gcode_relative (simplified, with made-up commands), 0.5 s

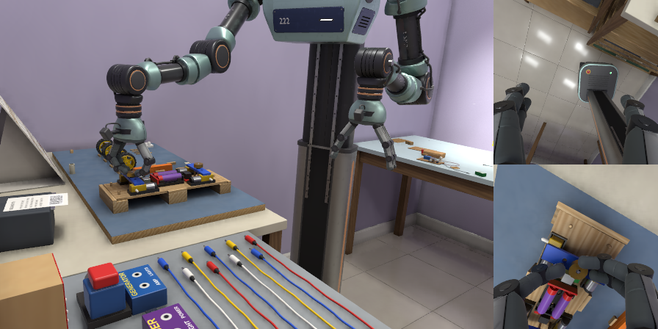R 616 -199 87, 0 0 -100, 16 -99 0, 23, tips 0 -22 129, 12 11 127, -12 25 132. L 258 255 147, 0 0 -100, 0 -100 0, 126, tips 0 75 145, 12 -74 147, -12 -74 147. Base. Camera 1198 561 379, -79 -55 -27, -58 81 4

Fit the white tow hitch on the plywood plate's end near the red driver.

T1 G91 G1 X-0.1 Y0.2 Z12.2 A0.0 B0.0 C0.0 S27.7
T1 M100 (index) 0.0 -0.7 1.1
T1 M100 (middle) 0.0 -5.2 -0.2
T2 G91 G1 X0.1 Y-0.3 Z0.1
